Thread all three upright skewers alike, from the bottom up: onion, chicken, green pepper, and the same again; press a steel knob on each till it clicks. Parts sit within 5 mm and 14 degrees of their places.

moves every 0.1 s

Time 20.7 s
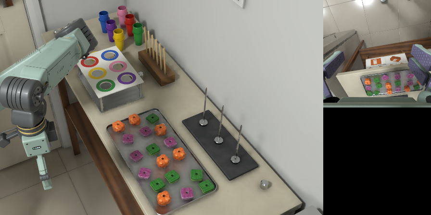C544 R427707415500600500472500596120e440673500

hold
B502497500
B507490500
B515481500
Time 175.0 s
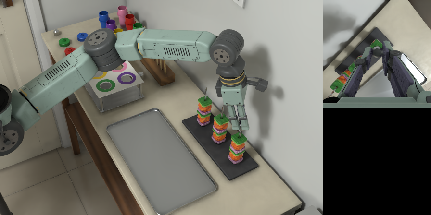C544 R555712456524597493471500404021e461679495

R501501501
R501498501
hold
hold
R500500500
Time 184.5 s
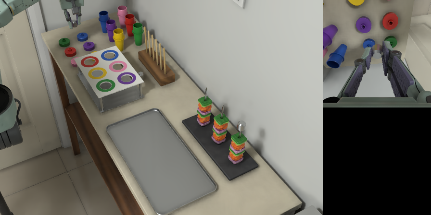C544 R418726605492597524406500467021e361683526

R542495462499501500500
R543494461499502500500
R542494462
R543494461499501499500
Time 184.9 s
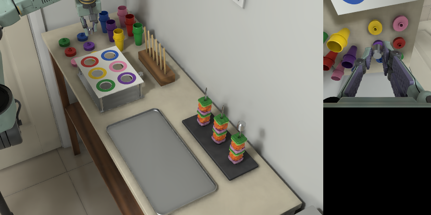C544 R436723588492597524405500469021e365680527

R543494461
R543493461499501500500
R543493462
R543493462500501500500
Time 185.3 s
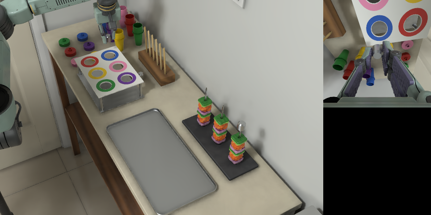C544 R455721572492597523405500470021e374676528

R541494462500501500500
R542494461500502499500
R543494461
R542493462499501500500
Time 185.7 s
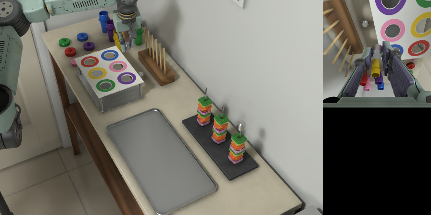C544 R471718557493597524404500472021e387673528

R541493463499501500500
R542493462
R542493462500501500500
R543493461
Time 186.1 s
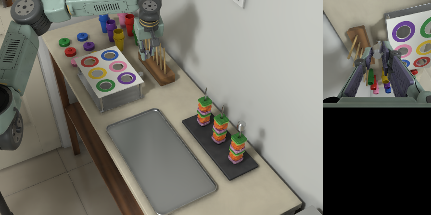C544 R491715539493597523404499473021e404670526

R542493462500502499500
R542493461
R541494463
R543493462500501500500
